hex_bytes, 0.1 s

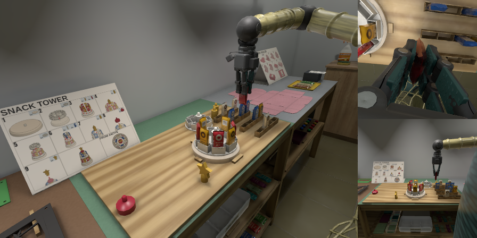R 260 241 783, 1 100 0, 83 -1 55, 15. Base. Camera 1246, -2 42 91, 100 5 0

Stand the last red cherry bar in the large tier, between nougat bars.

87F6DC80380E8035E7ED0800800800
